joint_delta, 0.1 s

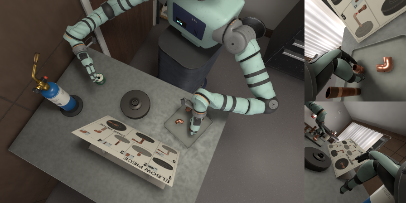R joints 46 46 -13 88 124 -72 -27, 576 -172 165, 22 53 -82, 33 75 57, 81, tips 13 -10 103, 18 89 104, 3 90 105. L joints 27 68 -29 131 73 -121 132, 427 332 30, 0 0 -100, -78 -62 0, 22, tips 13 -15 105, 13 -63 105, 5 -37 62. Torso joints 232. Base. Camera 689 314 979, -23 -22 -95, -68 74 -1

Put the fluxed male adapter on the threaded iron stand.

Rt500500500i500500500m500500500 L499501500501499501500498t500497500i500502500m500500499 B500500500
